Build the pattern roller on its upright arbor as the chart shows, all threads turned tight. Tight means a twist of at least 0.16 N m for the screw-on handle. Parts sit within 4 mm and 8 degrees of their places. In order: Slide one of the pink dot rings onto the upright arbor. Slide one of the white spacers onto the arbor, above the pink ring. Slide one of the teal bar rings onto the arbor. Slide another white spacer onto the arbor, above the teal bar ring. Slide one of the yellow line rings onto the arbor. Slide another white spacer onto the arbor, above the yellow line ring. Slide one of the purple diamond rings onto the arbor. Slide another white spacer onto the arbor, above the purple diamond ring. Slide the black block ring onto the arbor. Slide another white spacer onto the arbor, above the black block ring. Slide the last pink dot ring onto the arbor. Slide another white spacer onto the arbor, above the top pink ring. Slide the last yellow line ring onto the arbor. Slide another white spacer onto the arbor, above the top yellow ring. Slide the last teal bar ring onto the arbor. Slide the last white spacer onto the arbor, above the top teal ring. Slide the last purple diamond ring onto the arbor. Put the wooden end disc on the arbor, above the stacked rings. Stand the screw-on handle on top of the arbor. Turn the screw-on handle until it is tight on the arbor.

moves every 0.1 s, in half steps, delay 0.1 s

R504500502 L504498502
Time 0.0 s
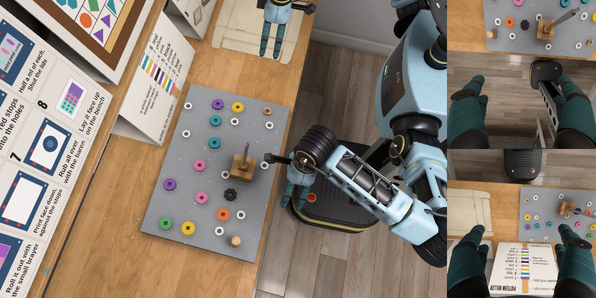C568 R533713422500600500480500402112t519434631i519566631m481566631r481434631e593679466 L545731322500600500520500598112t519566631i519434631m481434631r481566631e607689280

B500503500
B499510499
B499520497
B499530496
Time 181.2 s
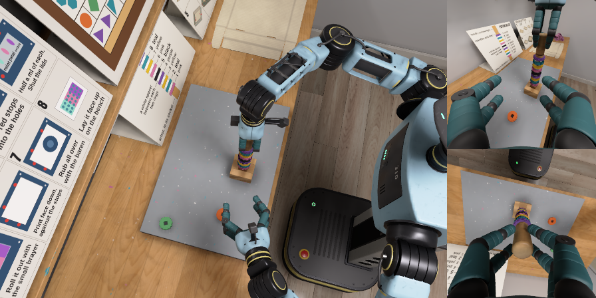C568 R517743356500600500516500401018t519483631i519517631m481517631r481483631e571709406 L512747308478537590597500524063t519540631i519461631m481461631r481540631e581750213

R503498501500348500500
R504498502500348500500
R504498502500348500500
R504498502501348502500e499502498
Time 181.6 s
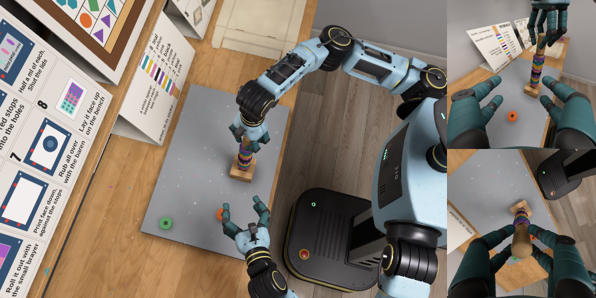C568 R517743356500600500582500443018t519483631i519517631m481517631r481483631e571709406 L512747308478537590597500524063t519540631i519461631m481461631r481540631e581750213

R503500501501348502500
R503500501501348502500
R503500501500354500500
R504500502500392500500
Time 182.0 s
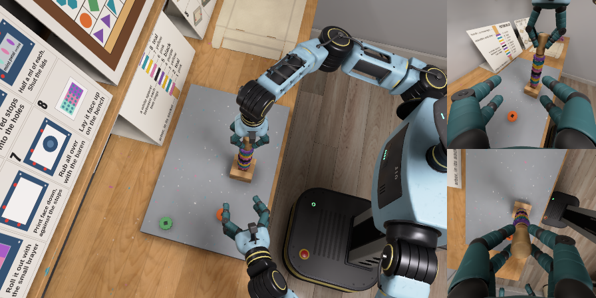C568 R517743355500600500598500521018t519483631i519517631m481517631r481483631e571710406 L512747308478537590597500524063t519540631i519461631m481461631r481540631e581750213

hold
hold
hold
hold
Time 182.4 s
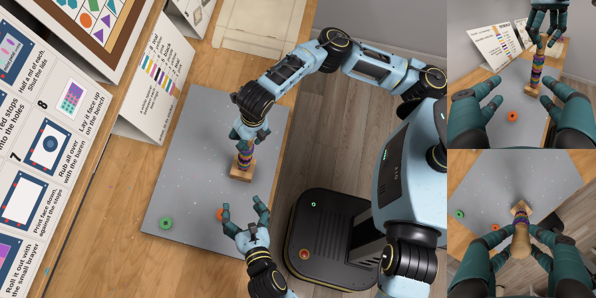C568 R517743356500600500584500555018t519483631i519517631m481517631r481483631e571710406 L512747308478537590597500524063t519540631i519461631m481461631r481540631e581750213

R501498502
hold
hold
Rt500504500i500495500m500495500r500506500
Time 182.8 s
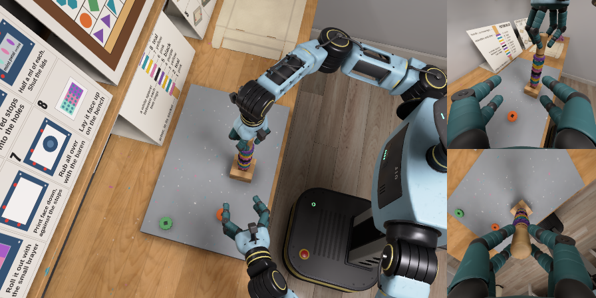C568 R517743356500600500583500555018t519483631i519517631m481517631r481483631e571710406 L512747308478537590597500524063t519540631i519461631m481461631r481540631e581750213

hold
R504498502500504500500t500504500m500495500r500506499
R504500502500512500500t499500500i500499500m500499500r500502499
R504500502500526500500t500504498i500493497m500492497r500509496
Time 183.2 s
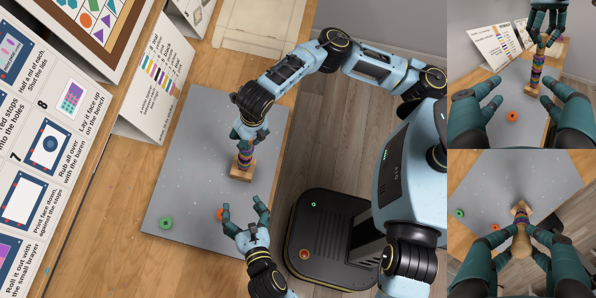C568 R517743356500600500585500553009t519487631i519513631m481513631r481488631e571710406 L512747308478537590597500524063t519540631i519461631m481461631r481540631e581750213

R504500502500562500500t500509496i500486493m500485493r500515493
R504500502500600500500i500487494m500486494
R503500501500628500500t500508496i500486493m500487493r500514493
R503500501500642500500t500509496i500484492m500485492r500516492
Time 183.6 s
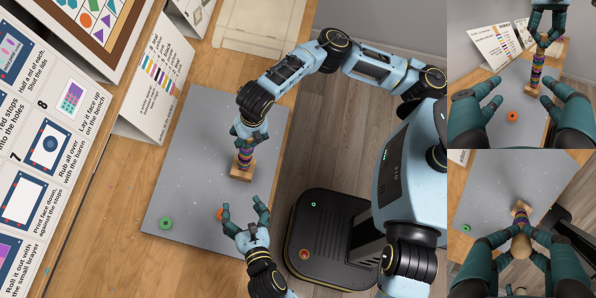C568 R517743356500600500599500514001t519491629i519508629m481507629r481493629e571711406 L512747308478537590597500524063t519540631i519461631m481461631r481540631e581750213

R503500501500648500500t499510495i500482491m500483491r500518490
R504500502500650500500t499511495i500481490m500482490r500520489
R504502502500650500500
R504502502500650500500m500483491r500519490
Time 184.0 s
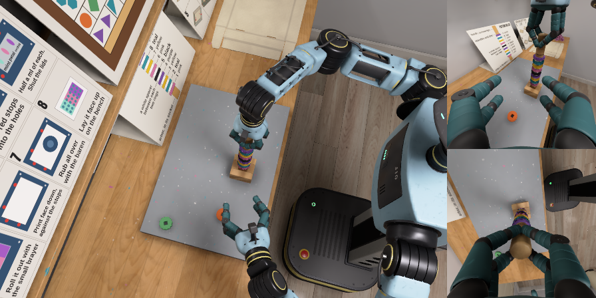C568 R517744356500600500579500439000t519493628i519507629m481506628r481493629e571712405 L512747308478537590597500524063t519540631i519461631m481461631r481540631e581750213

R504504502500650500500t499509496i500483491m500484491
R504502502500650500500
R502502503500650500500t499508497i500484492m500485492r500517491
R501502502500650500500
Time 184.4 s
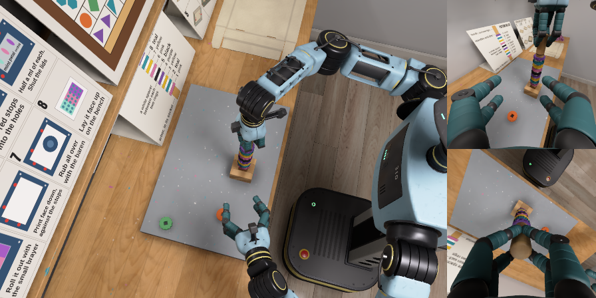C568 R517744356500600500511500401000t519493628i519507629m481506628r481493629e570713405 L512747308478537590597500524063t519540631i519461631m481461631r481540631e581750213

R501500502500650500500i500485493m500486493r500516492
R503500501500650500500t499507497
R504502502500650500500i500486493m500487494r500515493
R504502502500652500500t499506498i500487494m500488495r500514494
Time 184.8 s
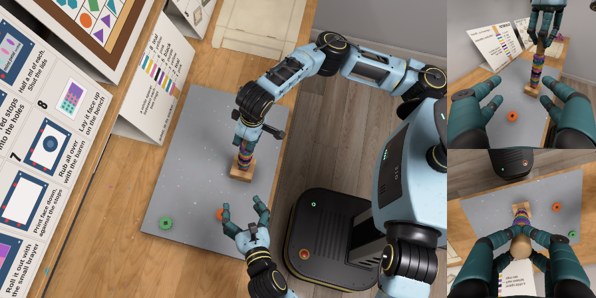C568 R517744356500600500436500423000t519493628i519507629m481506629r481493629e570713405 L512747308478537590597500524063t519540631i519461631m481461631r481540631e581750213

R504502502499652503500i500488494m500489495
R503500501499650503500t499505498i500488495r500513494
R503502501499650503500i500489495m500490495r500512494
R503502501500650500500t499504498i500490496m500491496r500510495
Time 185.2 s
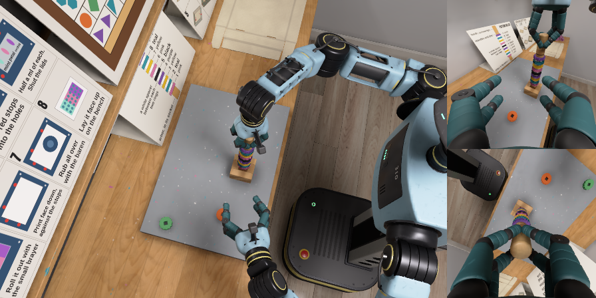C568 R517744356500600500400500493000t519493629i519508629m481507629r481493630e570715405 L512747308478537590597500524063t519540631i519461631m481461631r481540631e581750213

R503500501500650500500t499503499i500491497m500492497r500509496
R504500502500650500500i500492497m500493497
R504502502500650500500t499503499r500508497
R504502502500650500500t499503499i500493497m500494497
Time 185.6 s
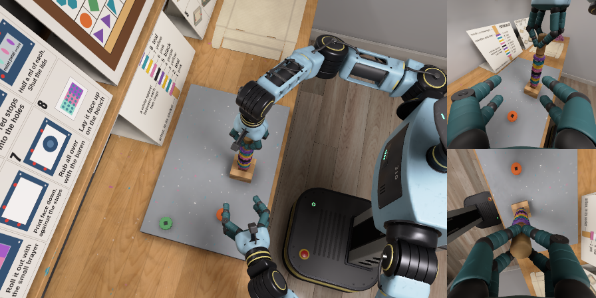C568 R517744356500600500425500567000t519493629i519508630m481507629r481493630e570716404 L512747308478537590597500524063t519540631i519461631m481461631r481540631e581750213

R504500502500650500500t499502499i500494497m500494498r500507497
R503500501500650500500i500494498m500495498
R503502501500652500500t499502500i500495498r500506498
R503502501501644502500m500496498
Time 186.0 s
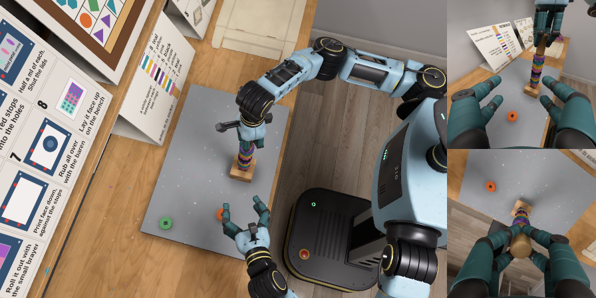C568 R517744356500600500496500600000t519492629i519508630m481507630r481493630e569717404 L512747308478537590597500524063t519540631i519461631m481461631r481540631e581750213

R504502502501606502500t499502500
R504502502501562502500t499501500r500505498
Rt499500500i500497499m500498499r500504498
Rt499499500i500498500m500499500r500502499
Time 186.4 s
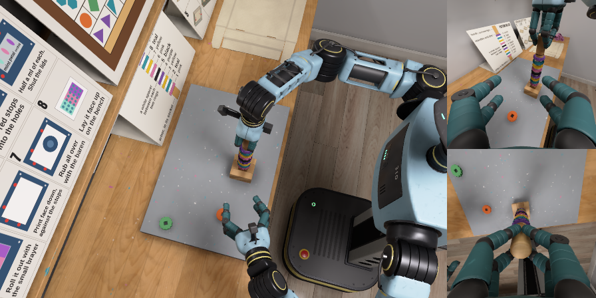C568 R517744356500600500541500591000t519492630i519508630m481507630r481492630e569718403 L512747308478537590597500524063t519540631i519461631m481461631r481540631e581750213

Ri500499500m500500501
Rr500501500
R503500501m500500499
R501498502500498500500t499498501i500501500m500502500r500499500
R500498500500488500500t499494501i500505500m500506500r500495500e504486502
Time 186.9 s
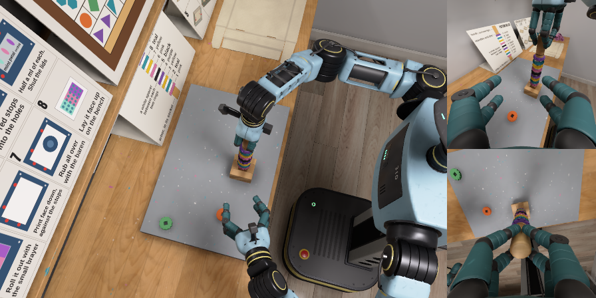C568 R517743356500600501542500591001t519491630i519509630m481508630r481492630e569718403 L512747308478537590597500524063t519540631i519461631m481461631r481540631e581750213

R500498500500450500500t499492501i500508501m500509501r500492501e509464511
R503498501500406500500t499493501i500507501m500508501r500491501e512440516
R504498502500374500500i500506501r500493501e510442513
R504498502499356498500i500503500r500497500e514446510
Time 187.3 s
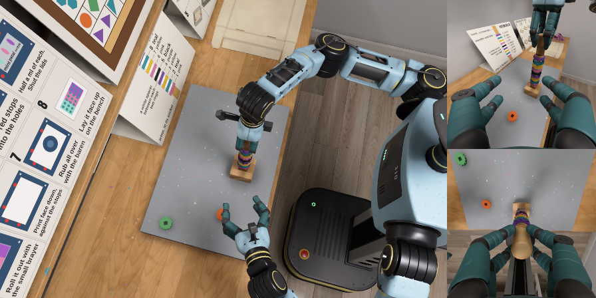C568 R517743355500600501505499600017t518483631i519516631m481516631r481483631e571711405 L512747308478537590597500524063t519540631i519461631m481461631r481540631e581750213

R502498503499352498500i500501500
R502498503497348499500
R502498503498348501500e501496502
R503498501498348501500
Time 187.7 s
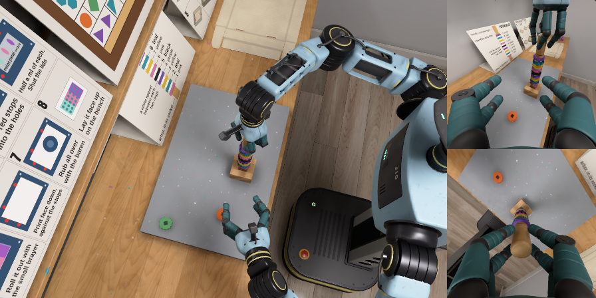C568 R517743355500600500432500573019t518483631i519517631m481517631r481483631e572708406 L512747308478537590597500524063t519540631i519461631m481461631r481540631e581750213

R503498501500348500500
R503498501500348500500
R503500501500348500500e498504497
R504500502500348500500
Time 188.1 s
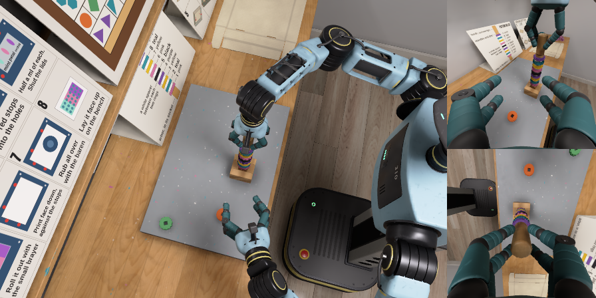C568 R517743355500600500400500501019t518483631i519517631m481517631r481483631e571709406 L512747308478537590597500524063t519540631i519461631m481461631r481540631e581750213

R504500502500348500500
R504498502500348500500
R503498501500348500500e497504495
R503500501502348499500e502486496
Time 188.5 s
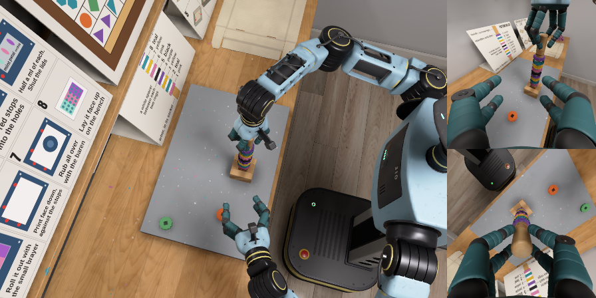C568 R517743355500600500431500428019t518483631i519517631m481517631r481483631e571710406 L512747308478537590597500524063t519540631i519461631m481461631r481540631e581750213

R503500501503346501500
R504500502501346502500e503486501
R504498502500348500500
R502498503500348500500
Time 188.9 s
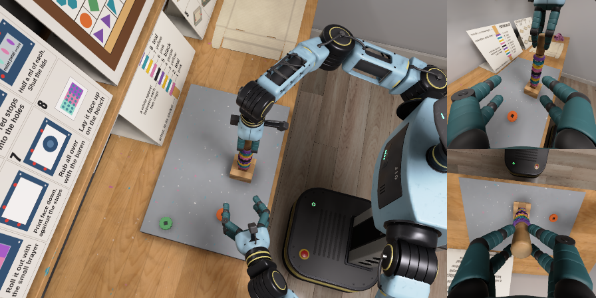C568 R517743355500600500506500400019t518483631i519517631m481517631r481483631e572708406 L512747308478537590597500524063t519540631i519461631m481461631r481540631e581750213

R502498503500348500500
R503500501500348500500
R503500501500348500500e498502497
R503500501500348500500
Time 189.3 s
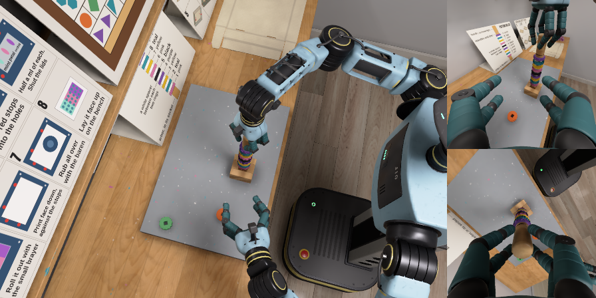C568 R517743355500600500576500435019t518483631i519517631m481517631r481483631e571709406 L512747308478537590597500524063t519540631i519461631m481461631r481540631e581750213

R504498502500348500500
R504498502501348502500
R504498502501348502500
R503500501501354502500e498504497
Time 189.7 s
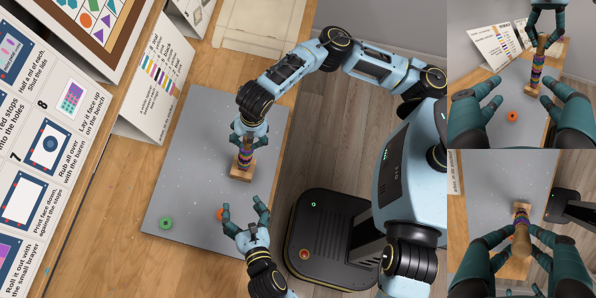C568 R517743356500600500599500511019t518483631i519517631m481517631r481483631e571710406 L512747308478537590597500524063t519540631i519461631m481461631r481540631e581750213

R503500501500392500500
R503500501500436500500
hold
hold
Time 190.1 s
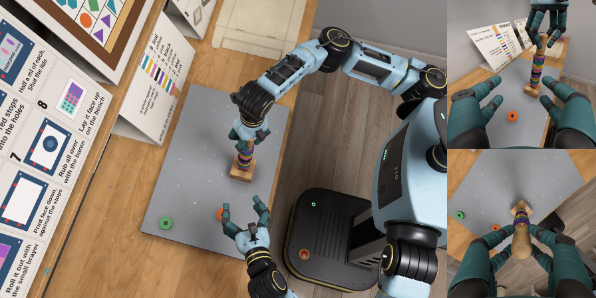C568 R517743355500600500584500555019t518483631i519517631m481517631r481483631e571710406 L512747308478537590597500524063t519540631i519461631m481461631r481540631e581750213

hold
hold
Rt500506500i500495500m500495500r500505500
R504498502500502500500
R504498502500506500500t500506500i500495500
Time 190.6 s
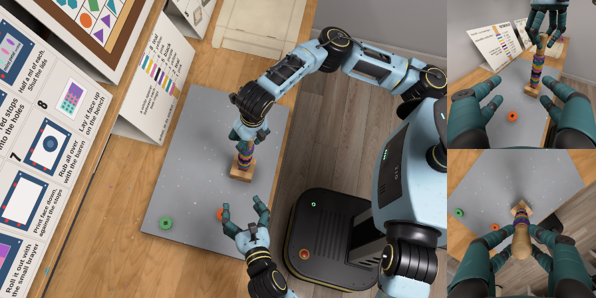C568 R517743355500600500583500556014t518485631i519516631m481515631r481484631e571710406 L512747308478537590597500524063t519540631i519461631m481461631r481540631e581750213

R504498502500514500500t500502499i500498499m500499499
R503500501500526500500t500505498i500493497m500493497r500507497
R503500501500562500500t500508496i500488495m500488495r500512495
R503500501500598500500i500488495m500488495r500512495
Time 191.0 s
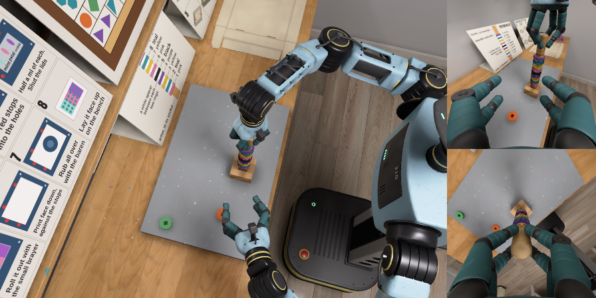C568 R517743355500600500588500548004t518490630i519511630m481512630r481489630e571710406 L512747308478537590597500524063t519540631i519461631m481461631r481540631e581750213

R504500502498628501500t500507497i500488495m500488495r500512495
R504502502498642501500t500508497i500488495m500487495r500512495
R504502502500648500500i500487494m500486494r500513494
R501502502500650500500t500508497r500514494
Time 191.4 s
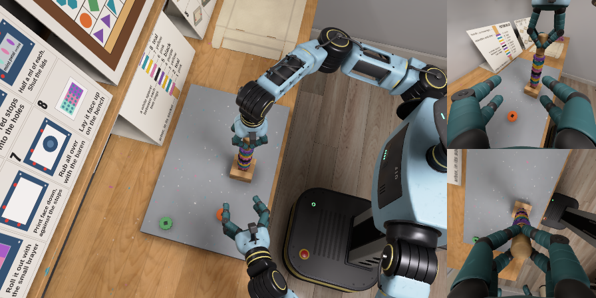C568 R517744355500600500599500485000t519493629i519507629m481508629r481491630e571711406 L512747308478537590597500524063t519540631i519461631m481461631r481540631e581750213

R501502502500652500500t499506498i500490495m500488495r500512495
R501502502500652500500t499505498i500491496m500491496r500510496
R502502503500650500500t499503499i500493497m500492497r500508497
R504502502500650500500t499502499i500495498m500494497r500507497
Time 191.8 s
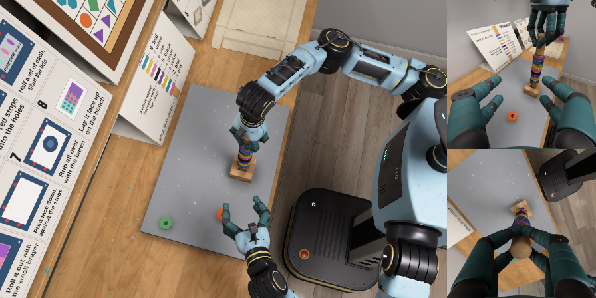C568 R517744355500600500558500418000t519494629i519507629m481508629r481491630e571711405 L512747308478537590597500524063t519540631i519461631m481461631r481540631e581750213

R504502502500650500500i500496498m500495498r500505498
R504502502500652500500t499501500i500497499m500496499r500504498
R502502503500652500500i500498499m500496499
R502502503498650501500t499501500
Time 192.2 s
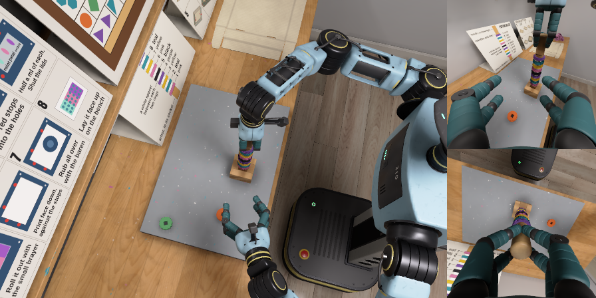C568 R517744355500600500481500402000t519493630i519507629m481509630r481491630e571712405 L512747308478537590597500524063t519540631i519461631m481461631r481540631e581750213

R502500503498650501500m500497499r500503499
R504500502498650501500t499500500i500498500
R504502502500650500500i500499500m500498499r500502499
R504502502500650500500
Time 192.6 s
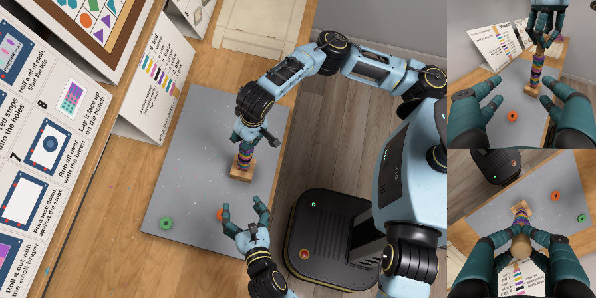C568 R517744355500600500416500446000t519493630i519508630m481509630r481491630e570713405 L512747308478537590597500524063t519540631i519461631m481461631r481540631e581750213

R504502502500652500500t499499500
R504500502500652500500m500499500
R503502501498652501500m500498499
R503502501498650501500t499501500i500498499m500497499r500504499
